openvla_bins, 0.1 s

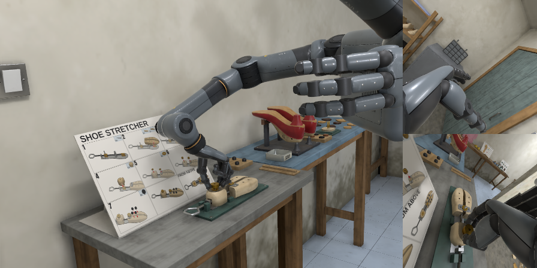R 38 148 1126, 7 97 22, 90 -15 41, 24, tips 16 28 123, 25 67 124, 6 70 123, -14 43 56. L 145 -76 468, -88 1 47, 45 -23 86, 96, tips 17 13 122, 29 -106 123, 6 -107 125, -18 -107 121. Base. Camera 465, -6 -97 -22

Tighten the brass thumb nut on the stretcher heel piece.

128 128 127 127 87 119 58 128 128 128 128 129 128 128 127 128 128 128 128 128 128 128 128 128 128 255 128 128 128 128 128 128 128 128 128 128 128 128 128 128 128
